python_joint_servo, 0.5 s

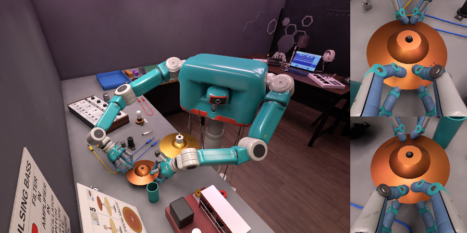R joints 55 46 -59 54 123 -76 37, 525 -246 51, -14 71 -69, 80 -33 -50, 18, tips 0 -8 122, 14 0 122, 0 23 124, -23 0 125. L joints 46 1 -39 67 57 -57 102, 500 -125 48, 16 -73 -67, -57 -62 54, 20, tips 0 16 124, 13 0 118, 0 -18 122, -21 0 123. Torso joints 509. Base. Camera 941 227 725, -73 -41 -55, -48 88 0
right.servo_j([0.962, 0.805, -1.035, 0.948, 2.150, -1.335, 0.645])
right.gripper.move(0.018)
right.move_thumb(0.000, -0.008, 0.122)
right.move_index(0.014, 0.000, 0.122)
right.move_middle(0.000, 0.023, 0.124)
right.move_ring(-0.023, 0.000, 0.125)
left.servo_j([0.811, 0.020, -0.673, 1.169, 0.987, -1.003, 1.773])
left.gripper.move(0.020)
left.move_thumb(0.000, 0.016, 0.124)
left.move_index(0.013, 0.000, 0.118)
left.move_middle(0.000, -0.018, 0.122)
left.move_ring(-0.021, 0.000, 0.123)
torso.move(0.509)
base.move(0.000, 0.000, 0.000)

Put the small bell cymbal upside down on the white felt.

right.servo_j([0.976, 0.842, -0.901, 0.925, 2.324, -1.511, 0.652])
right.gripper.move(0.000)
right.move_thumb(0.000, 0.002, 0.117)
right.move_index(-0.003, 0.000, 0.114)
right.move_middle(0.000, 0.003, 0.114)
right.move_ring(-0.002, 0.000, 0.114)
left.servo_j([0.761, 0.081, -0.588, 1.399, 1.068, -0.959, 1.793])
left.gripper.move(0.000)
left.move_thumb(0.000, 0.004, 0.118)
left.move_index(0.016, 0.000, 0.119)
left.move_middle(0.000, -0.007, 0.117)
left.move_ring(-0.008, 0.000, 0.117)
